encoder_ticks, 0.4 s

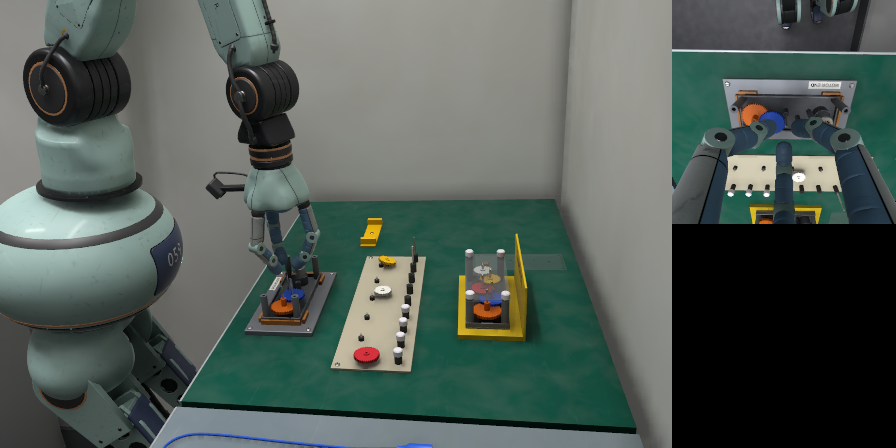R joints 25 22 136 10 16 -86, 291 -146 78, 0 0 -100, 62 78 0, 19, tips 0 -17 147, 15 9 147, -15 9 147. Torso joints 291. Base. Camera 426 -980 475, -6 92 -38, 100 3 -8
2332,2296,3591,2157,2235,1075,19,0,-17,147,15,9,147,-15,9,147,291,0,0,2048

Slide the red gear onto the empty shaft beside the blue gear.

2384,2329,3477,2149,2321,1189,40,0,-28,147,24,14,147,-24,15,147,291,0,0,2048
